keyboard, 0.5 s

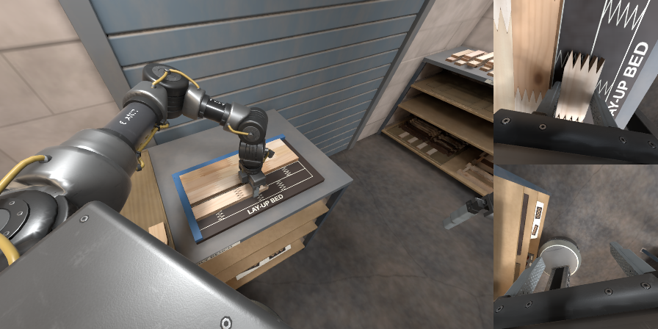R 509 415 162, 0 100 0, 88 0 -48, 110. L 18 610 419, 1 100 0, 47 0 -88, 47. Base. Head 29 49. Camera 646, 0 75 66, 100 0 0

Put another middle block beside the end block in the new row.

L> a10 s4 j1 x14 B 0 0 -0.1
